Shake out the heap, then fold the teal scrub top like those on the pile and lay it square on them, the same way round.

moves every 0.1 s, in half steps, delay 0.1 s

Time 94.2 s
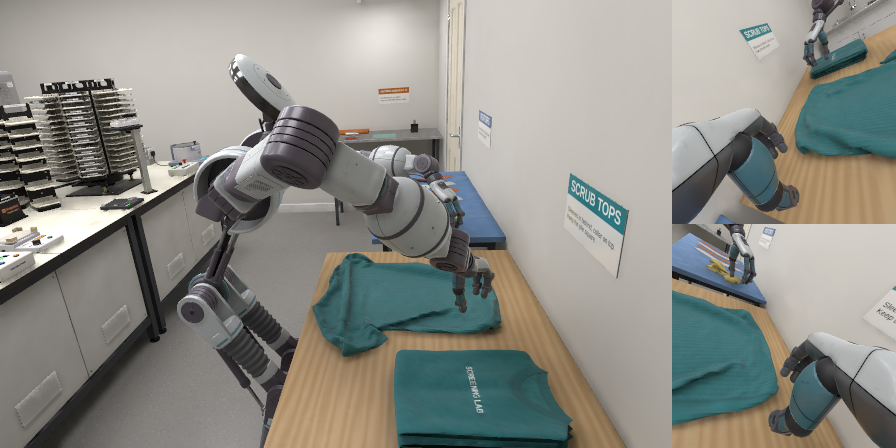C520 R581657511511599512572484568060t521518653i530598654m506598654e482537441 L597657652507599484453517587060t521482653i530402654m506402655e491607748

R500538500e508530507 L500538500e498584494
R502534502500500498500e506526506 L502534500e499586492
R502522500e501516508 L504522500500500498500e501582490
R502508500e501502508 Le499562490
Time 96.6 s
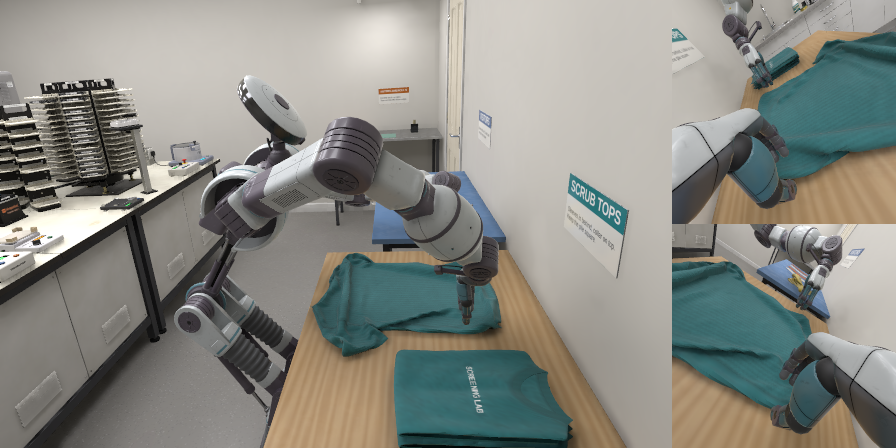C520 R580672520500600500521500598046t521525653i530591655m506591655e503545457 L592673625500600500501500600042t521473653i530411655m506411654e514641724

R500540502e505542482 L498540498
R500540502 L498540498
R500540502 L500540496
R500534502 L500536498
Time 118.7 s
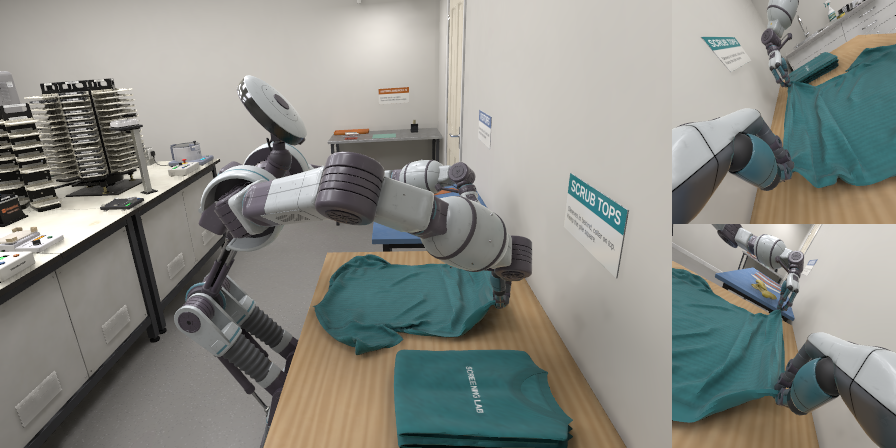C520 R603662517507598516536483592000t521548654i530564655m507559652e502558450 L615662627503599483485517597000t521449653i531439654m507437654e521626725

Le505446512
Le503452510
L500500498e506454506
Le504454506
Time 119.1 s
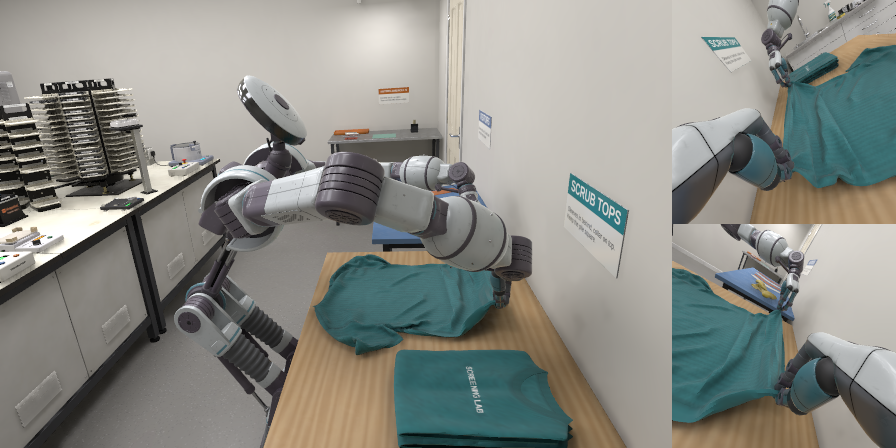C520 R603662517507598516536483592000t521548654i530564655m507559652e502558450 L615662627503599483485517597000t521449653i531439654m507437654e522616727

Le506450504
Le508446503
L498500500e508448501
L498500500500500502500e504462500
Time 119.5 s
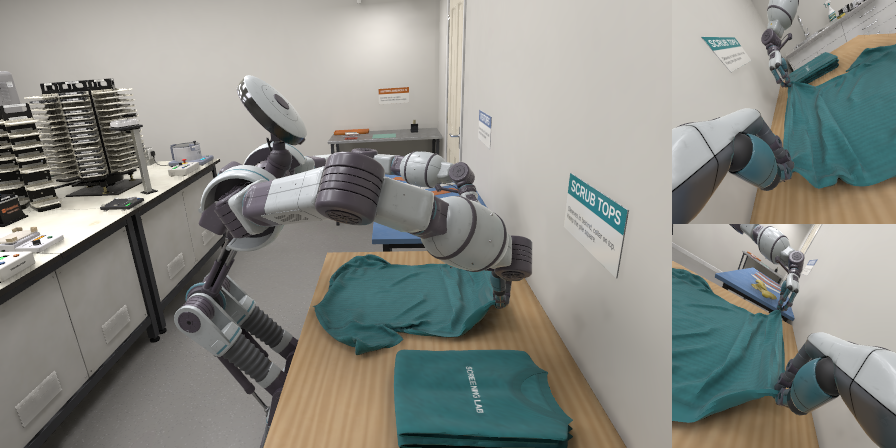C520 R603662517507598516536483592000t521548654i530564655m507559652e502558450 L615662627503599483485517597000t521449653i531439654m507437654e523606728

Le502484498
hold
R500500500
hold
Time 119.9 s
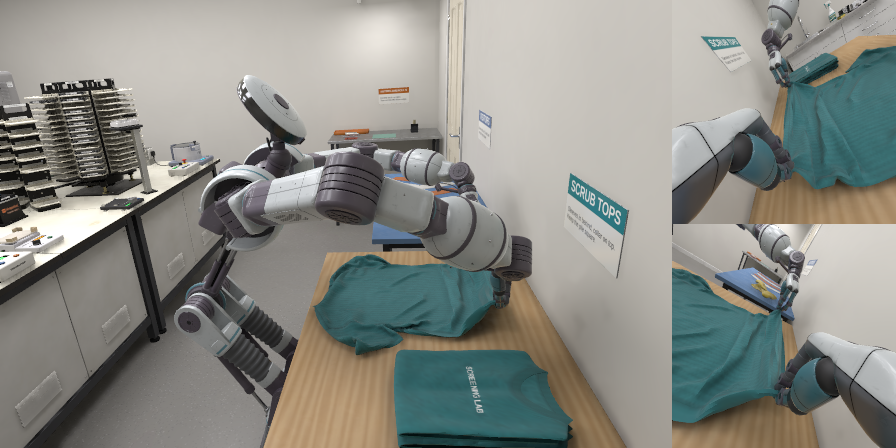C520 R603662517507598516536483592000t521548654i530564655m507559652e502558450 L614662627502599483484517597000t521449653i531439654m507437654e523601728

hold
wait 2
R496484500 L498484500
R492466499 L494466500
R488442497 L488440501e493472510
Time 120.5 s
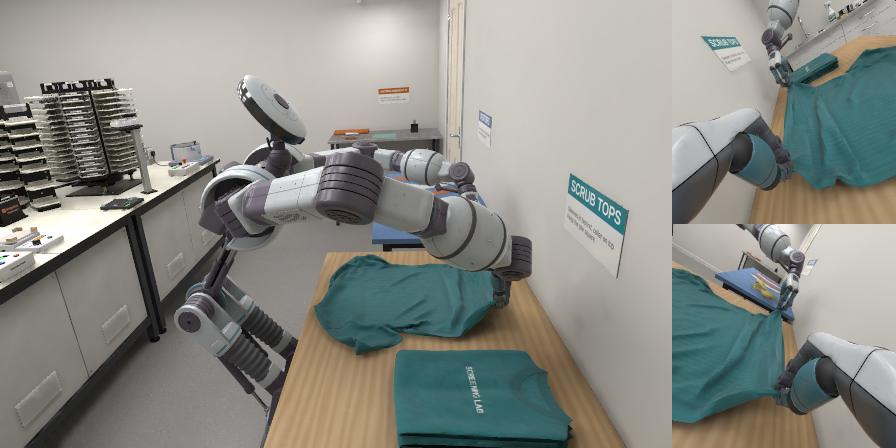C520 R602661517507598516536483592000t521548654i530564655m507559652e502558450 L614662627502599483484517597000t521449653i531439654m507437654e523601728

R484428497500500502500 L482428501e491466511
R482418497 L480418501e487466513
R482416497 L482416499e487468511
R484420497 L482418499500502500500e492470507
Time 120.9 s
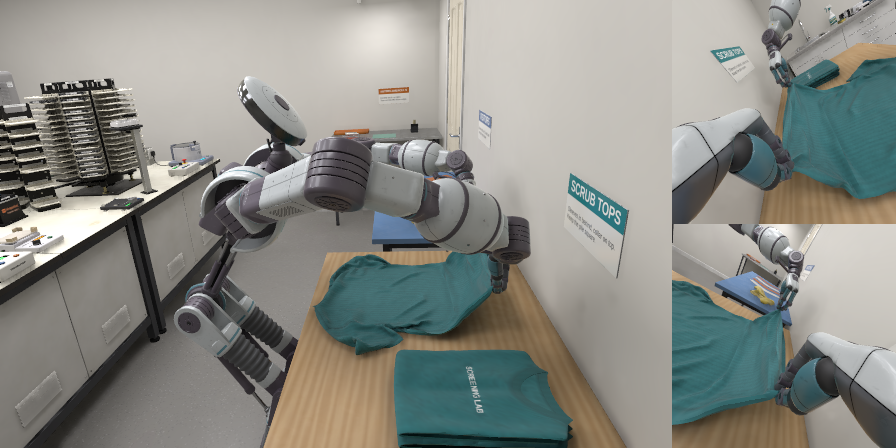C520 R600648516506598516536483592000t521548654i530564655m507559652e496549449 L612648627503599483484517597000t521449653i531439654m507437654e521595731

R486428495 L486428499e494476506
R500458494500500500500 L500456498500498498500e500484500
R516494495498502498500 L518492495500496496500e506496494
R536532496498504496500 L536530494500494494500e515510487
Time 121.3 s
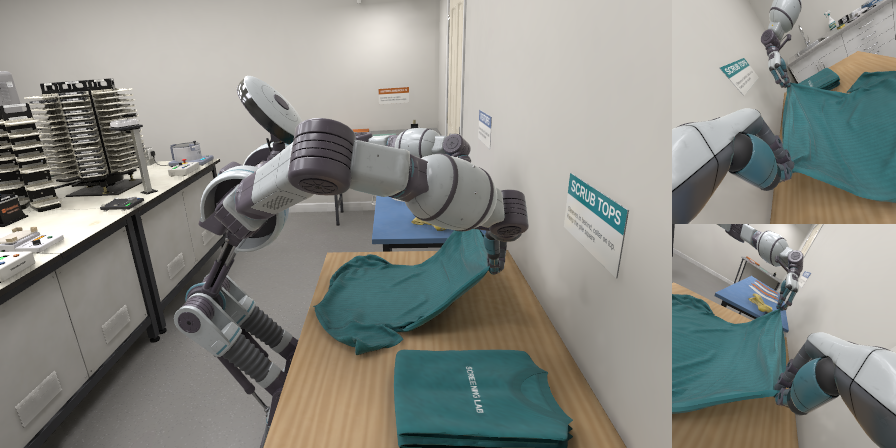C520 R597634515507598516536483592000t521548654i530564655m507559652e490542449 L609634627503598483485517597000t521449653i531439654m507437654e520590732

R548556495496506494500 L549558493500494494500e521518481
R553566493496508494500 L553568493500494494500e521520479
R550568495496508494500 L551568493500494494500
R548562495499508492500 L549562493501492492500
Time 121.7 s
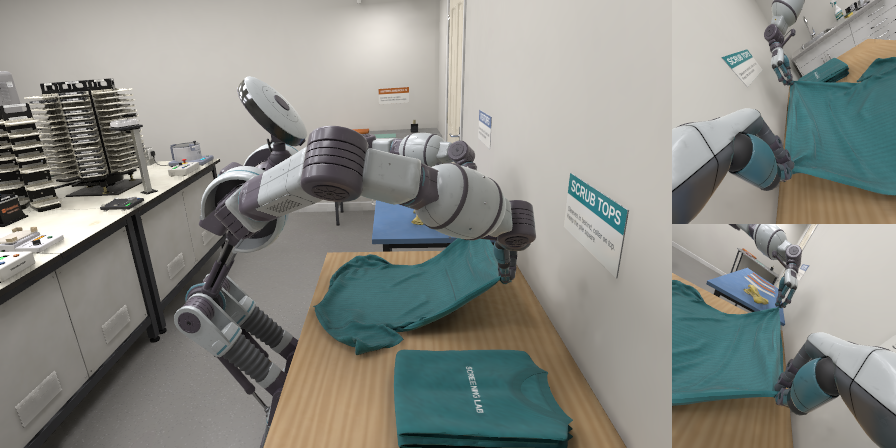C520 R605643514510599514539483591000t521548654i530564655m507559652e497547451 L618643626507598484482517597000t521449653i531439654m507437654e524593729

R544566495499508492500 L545566493501492492500
R538564496497506492500 L538564494503494492500
R530562498496506494500 L530562496503494492500e509520489
R524560498497506492500 L524560496503494492500e505516492
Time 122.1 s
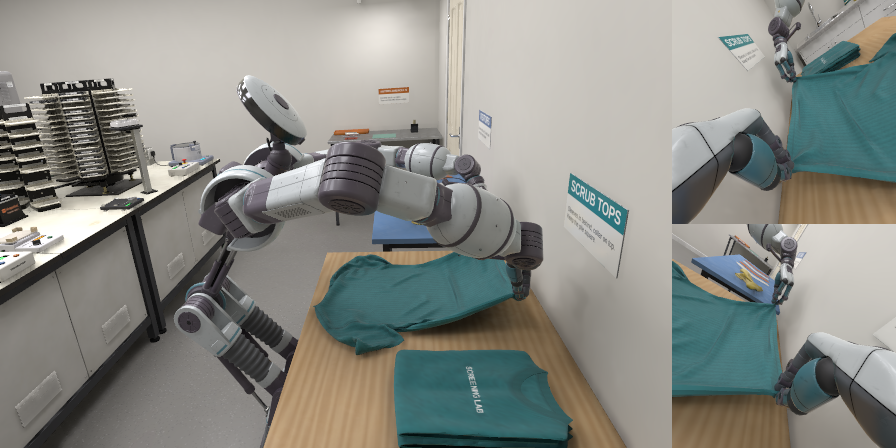C520 R615656513515598512542483589000t521549654i530564655m507559652e504555453 L627656625513598485478518596000t521449653i531439654m507437654e528599724

R520560497497506492500 L522558497501494490500e509516491
R520560497497506492500 L520558495501494492500
R520560499496506494500 L520560495503494492500
R520554499496504494500 L520554497502494494500
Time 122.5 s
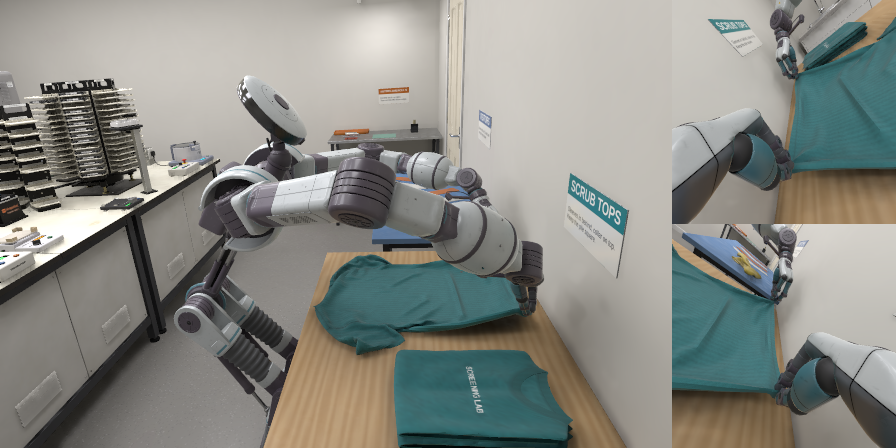C520 R620668513520598508545483588000t521549654i530564655m507559652e509563454 L632668624518597487475518595000t521449653i531439654m507437654e529603722

R516550499498504496500 L516550499
R510542499 L512544501500498496500
R506536500 L506536498
R504528500 L504528498e505510492
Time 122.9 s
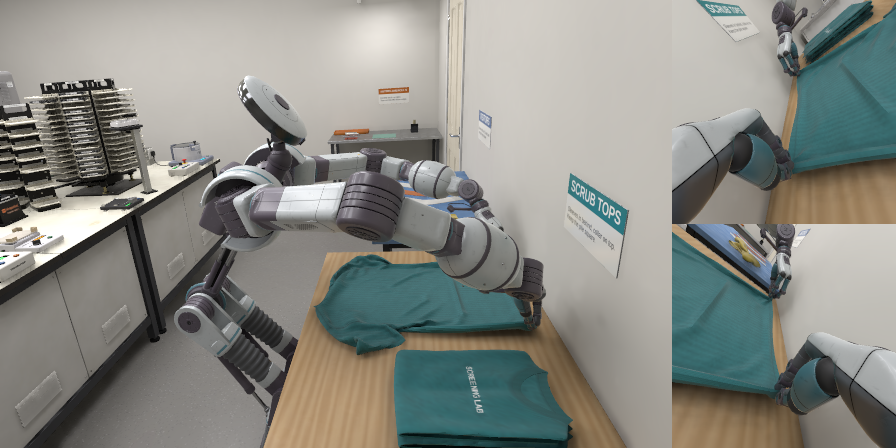C520 R623678513523597506547483587000t521549654i530564655m507559652e512570455 L636678624521597488473517595000t521449653i531439654m507437654e531608720

R502522500e502524496 L504520498e504502494
R502512500500500498500 Le502504496
R500506498
hold
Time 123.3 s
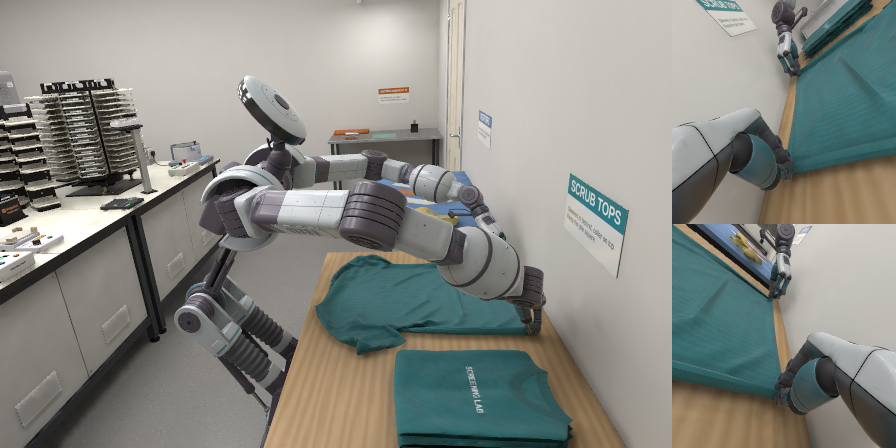C520 R624683513523597506547483587000t521549654i530564655m507559652e513575454 L636683623522597488473517595000t521449653i531439654m507437654e531609719

hold
hold
hold
hold
L500500500
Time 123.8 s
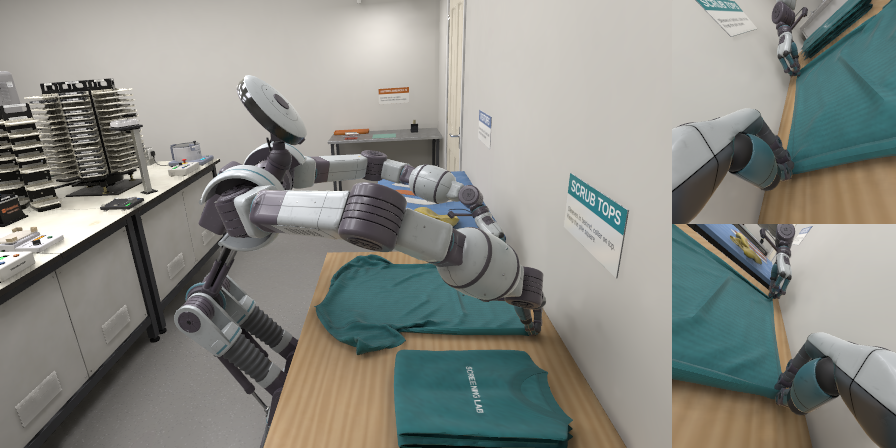C520 R624683512524597506547483587000t521549654i530564655m507559652e512575454 L636683623522597488473518595000t521449653i531439654m507437654e531610719

hold
R500502500
R500508498
R500510496
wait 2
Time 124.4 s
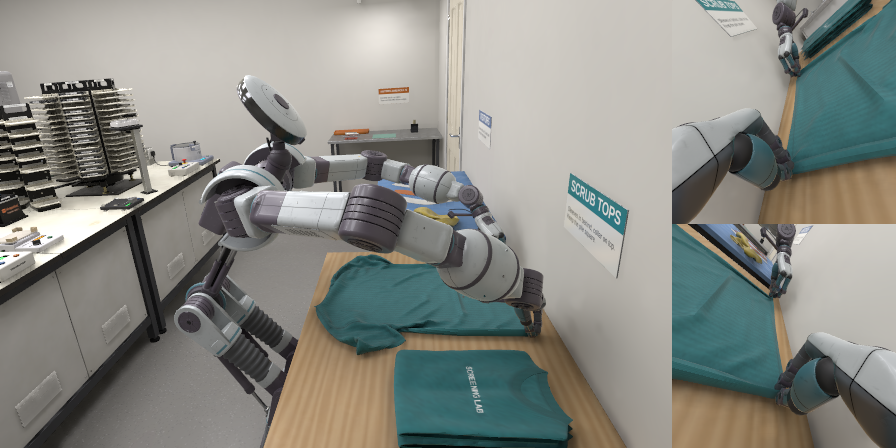C520 R624684512523597506547483587000t521549654i530564655m507559652e513575454 L636683623522597488473518595000t521449653i531439654m507437654e531610719

hold
hold
Rt505537483i498473487m500494497
Rt503525489i499483492m500501499
Rt501502497i500505500m499514502
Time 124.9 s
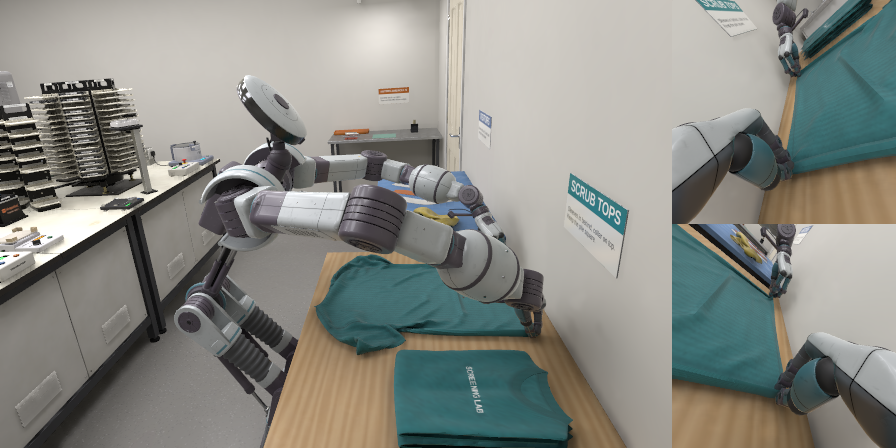C520 R624684512524597507547483587000t521549654i530564655m507559652e512576454 L636683623522597488473518595000t521449653i531439654m507437654e531610719

Rt500486500i499516500m499518502
Rt500481500i498520500m499518502
Rt501481501i498518499m500514501
Rt500492500i499507499m500508501
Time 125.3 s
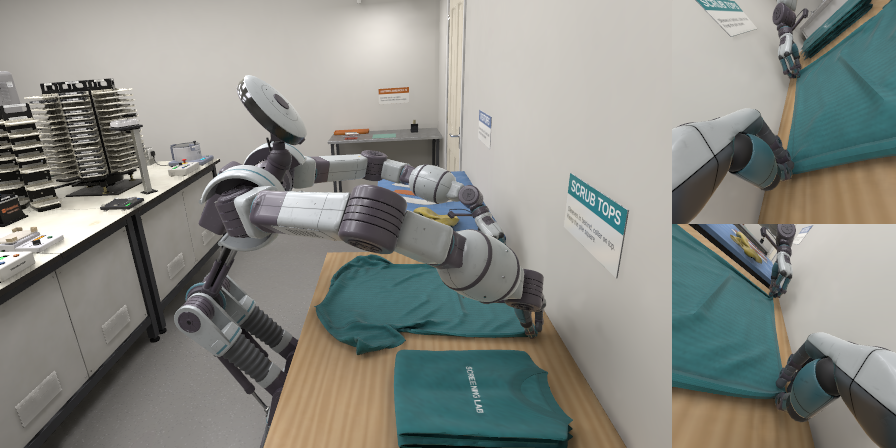C520 R624684512524597507547483587016t521540653i530577655m506576654e512576454 L636683623522597488473518595000t521449653i531439654m507437654e531610719

hold
Rt500501501
hold
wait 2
R498494500t500498500i500502500m500502500
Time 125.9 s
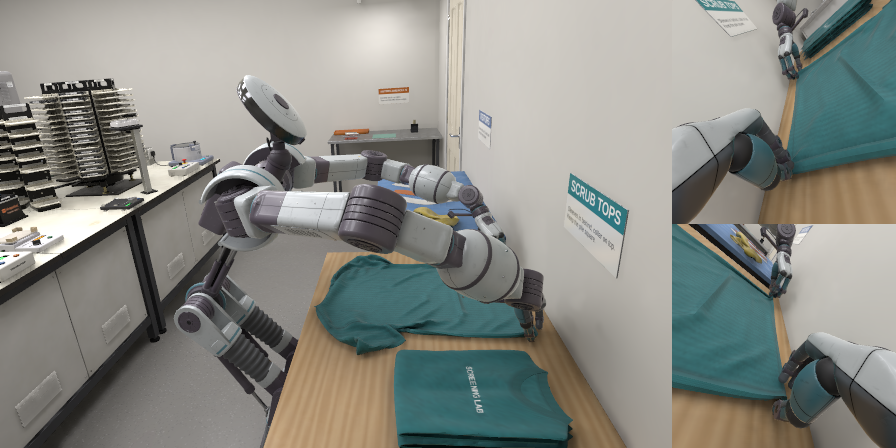C520 R624684512524597506547483587031t521532654i529584654m506584655e512575454 L636682623522597488473518595000t521449653i531439654m507437654e531610719

R498482498t500495500i500504500m500505500
R496468496
R492460495
R484456497500500502500
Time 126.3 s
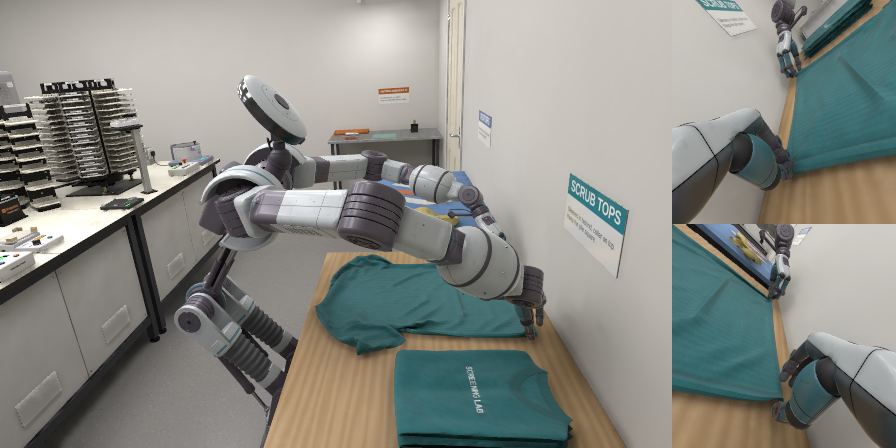C520 R624681512524597506547483587038t521529654i529587654m506588655e512573454 L637683623522597488473518595000t521449653i531439654m507437654e531610719

R478454499
R460454505502500506500
R443456510503500508500
R433454514505500508500 L500500500
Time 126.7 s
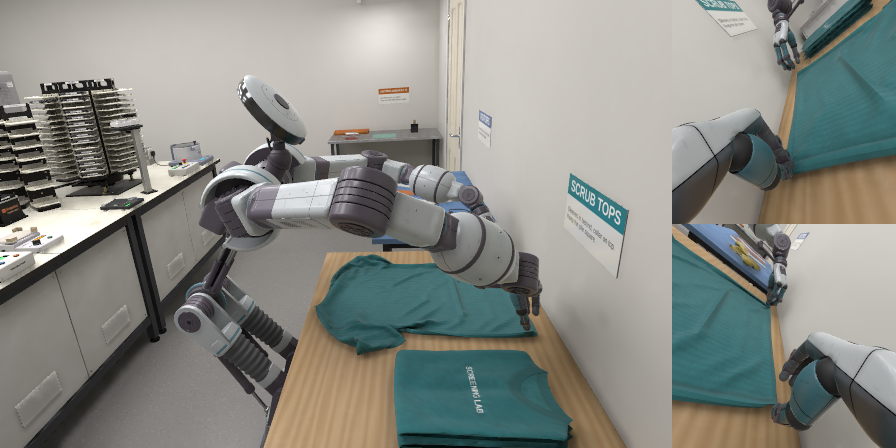C520 R619672511522597507547483586040t521527654i529588654m506589655e507565452 L637683624522597488473518595000t521449653i531439654m507437654e531610719

R433456514505500508500
R445464510
R461474510504498506500
R480488505
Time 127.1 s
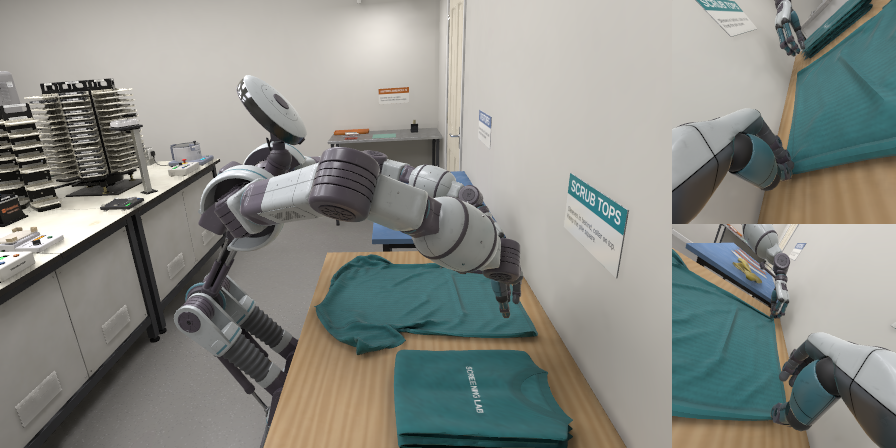C520 R606663514518598510548483586040t521527654i529588654m506589655e499555449 L636682623522597488473518595000t521449653i531439654m507437654e531610719

hold
hold
hold
hold
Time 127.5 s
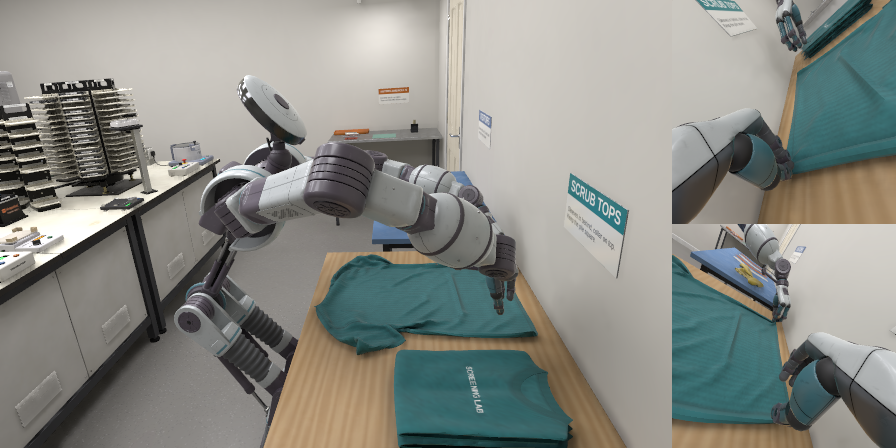C520 R603662515516598511548483586040t521527654i529588654m506589655e497553448 L637683623522597488473518595000t521449653i531439654m507437654e531610719

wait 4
R500500502 L498500500
L494500502 B503500500
L488500503 B506500500
R502500500 L482500505 B510499500
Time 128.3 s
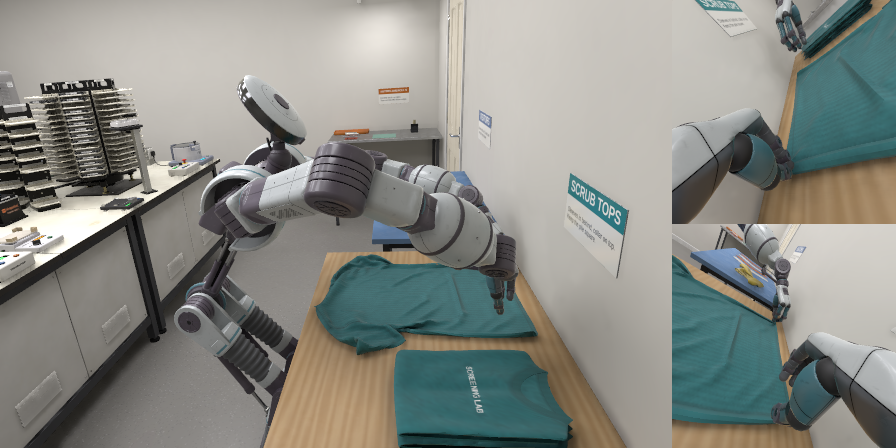C520 R603662515516598511548483586040t521527654i529588654m506589655e498553448 L636682623522597488473518595000t521449653i531439654m507437654e531610719

L478502505 B512499500
L474502504 B514499500
L472502504e485492519 B515499500
L470500506e485488519 B515499500
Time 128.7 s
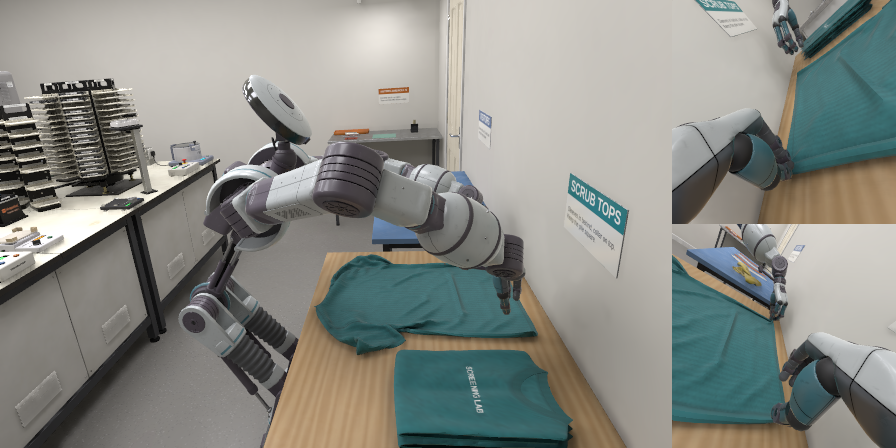C520 R608662514516598511548483586040t521527654i529588654m506589655e502553447 L636683624523597489473517595000t521449653i531439654m507437654e533609722

L472500506e487488517 B515499500
L476498506 B514499500
L476500504 B512499500
L482500503 B509499500
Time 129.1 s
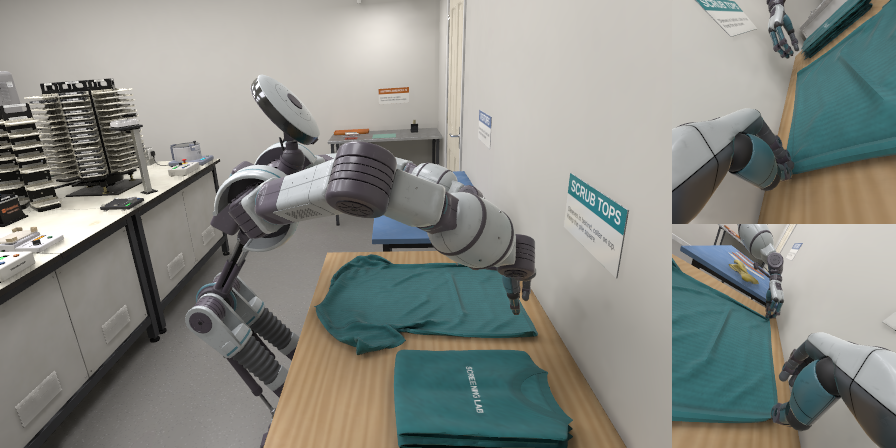C520 R614662513516598511548483586040t521527654i529588654m506589655e508553446 L636683624522597489473518595000t521449653i531439654m507437654e536607724

L486500503 B506499500
hold
hold
hold
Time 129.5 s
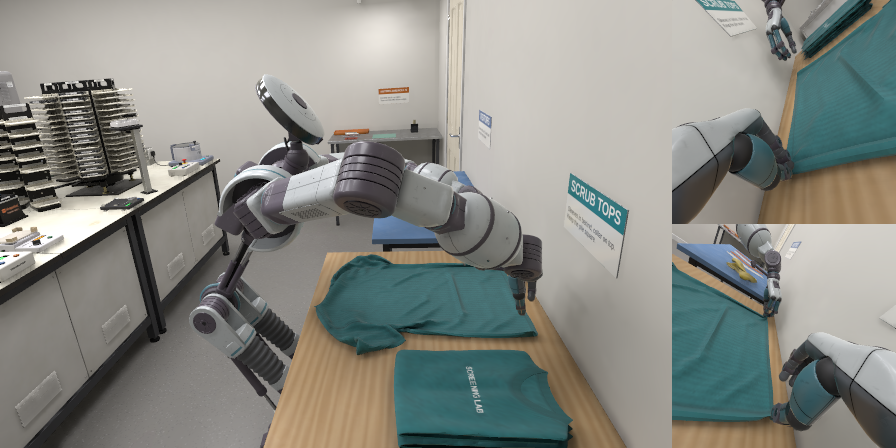C520 R617662512516598511548483586040t521527654i529588654m506589655e511553446 L637683624522597489473517595000t521449653i531439654m507437654e537607725

R500498500 L500500500
R500496500 L500502500
R502490500e503482508 Le500496498
R500484500e503472512 L500502500e500492496
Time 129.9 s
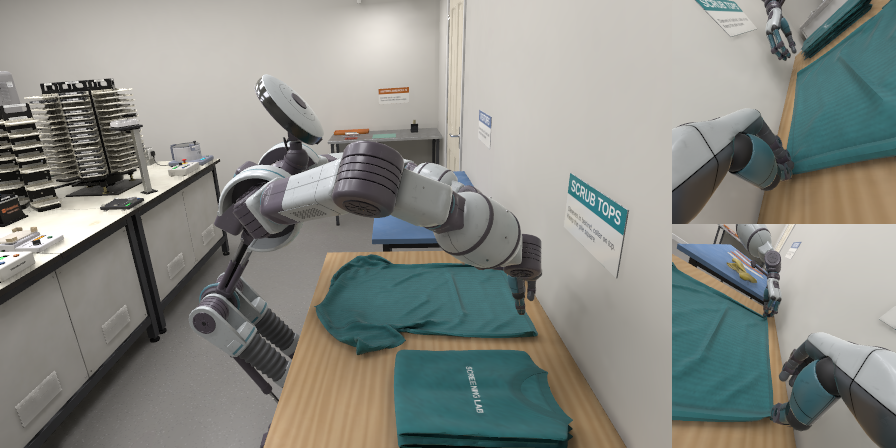C520 R616661512516598511548483586040t521527654i529588654m506589655e511553446 L636683624522597488473518595000t521449653i531439654m507437654e537607725

R502476500e503466512 Le500488496
R498476500e503466510 Le500488494
R502468500e501462510 Le500484494
R500466500e501458510 L500504500e501482492
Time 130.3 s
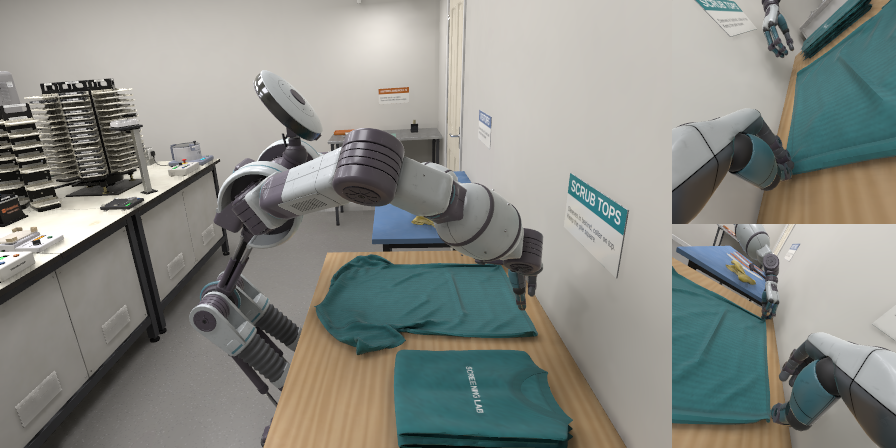C520 R617657512516598511548483586040t521527654i529588654m506589655e511547448 L636683624522597488473518595000t521449653i531439654m507437654e537605725

R498466500500500500500e501456510 Le499482490
R502458500e501450512 Le499478488
R502456500e501450512 Le499478486
R500454500e499448512 L498506500e499478486
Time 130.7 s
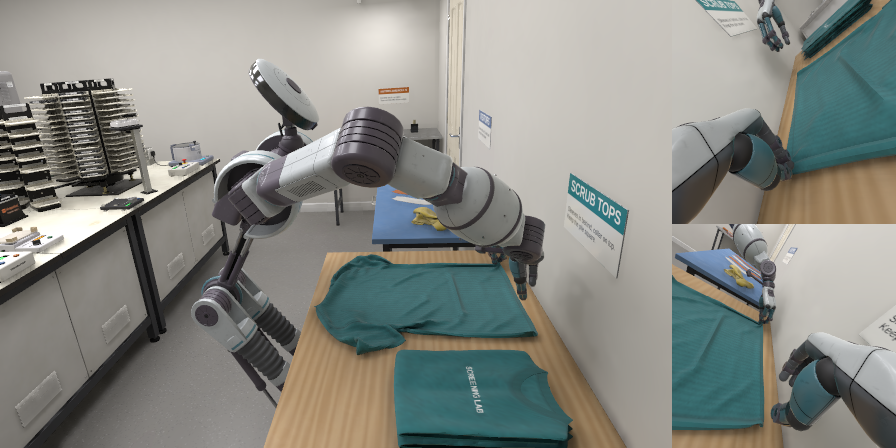C520 R617649512516598511548482586040t521527654i529588654m506589655e511538450 L636683624522597488473518595000t521449653i531439654m507437654e537601723

R500450500500500498500e497446512 Le497478484
R500450500e497444514 Le497478482
R500450500e497446514 Le495478480
R500450500e497448516 Le495478478
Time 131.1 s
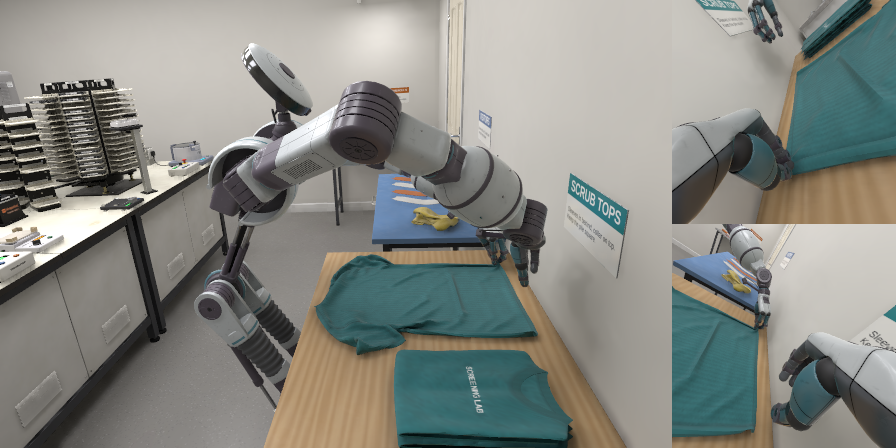C520 R617639512517598511548482586040t521527654i529588654m506589655e511527453 L636683624522597488473518595000t521449653i531439654m507437654e536596719

R500452500e497448516 Le494480476
R498456500e497450518 Le492482473
R500456500e497454518 Le490482471
R500460500e497458520 Le490484471
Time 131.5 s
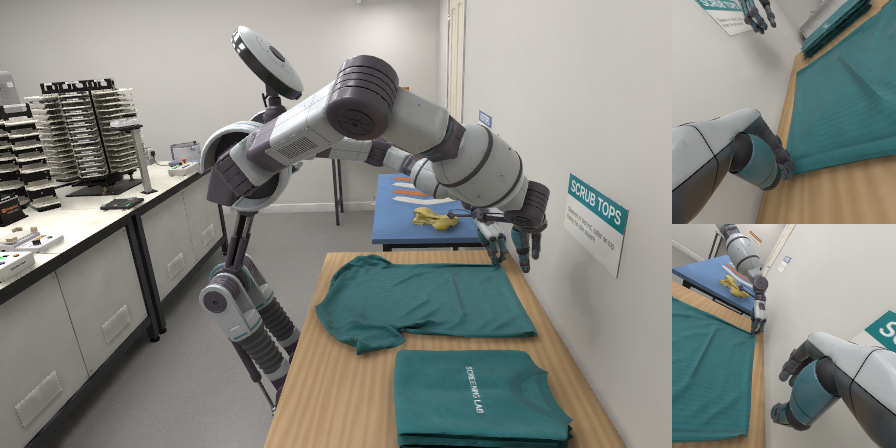C520 R617629512517598511548482586040t521527654i529588654m506589655e510517456 L636683624522597488473517595000t521449653i531439654m507437654e535592715

R500466500e497464520 L498500500e488486471
R498472500e497470518 Le488490473
R500474500e495474518 L500498500e490490475
R498482500e497480516 L500500500e491492479
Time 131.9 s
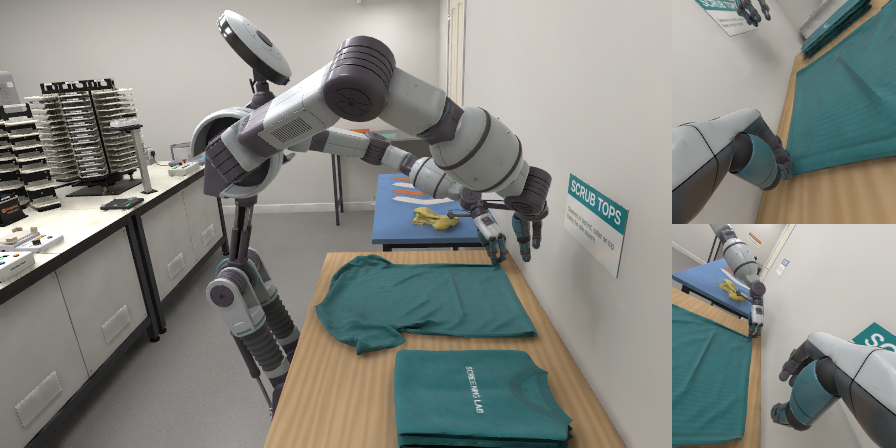C520 R617621513517598511548482586040t521527654i529588654m506589655e509509460 L636683624522597488473518595000t521449653i531439654m507437654e533589709

R500488500e499486516 L502496498e493494484
R500492500e499488514 Le495494488
R500498500500500502500e503494512 L502494500
R500502500
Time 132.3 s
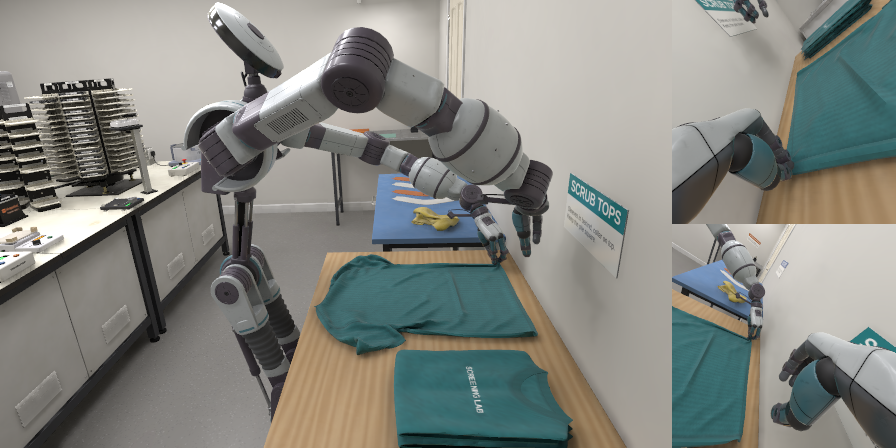C520 R617619513517598511548482586040t521527654i529588654m506589655e509506463 L636683624522597488473517595000t521449653i531439654m507437654e531588705

R500502500
L502496500
hold
hold
